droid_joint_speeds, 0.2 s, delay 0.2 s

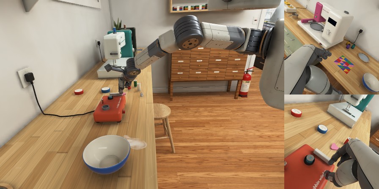R joints 104 20 126 73 1 22 -85, 335 -659 99, 11 -27 -96, -51 -84 18, 6, tips 15 32 125, 15 62 125, 6 44 75, -10 40 66, -21 40 59. L joints 61 42 -19 127 65 -89 93, 445 79 376, 21 -79 -57, -97 -26 1, 96, tips 15 12 123, 21 -106 124, 4 -106 125, -13 -107 122, -28 -104 102. Torso joints 599. Camera 788 16 445, -61 -68 -42, -73 68 -4

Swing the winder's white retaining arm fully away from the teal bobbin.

[-0.29, 0.11, 0.11, -0.26, 0.04, 0.02, 0.09, 0.94, 0.000, 0.000, 0.000, 0.000, 0.000, 0.000, 0.000, 0.000, 0.000, 0.000, 0.000, 0.000, 0.000, 0.000, 0.000, 0.05, -0.06, -0.08, -0.03, -0.05, -0.02, 0.02, 0.00, 0.000, 0.000, 0.000, 0.000, 0.000, 0.000, 0.000, 0.000, 0.000, 0.000, 0.000, 0.000, 0.000, 0.000, 0.000, -0.001]
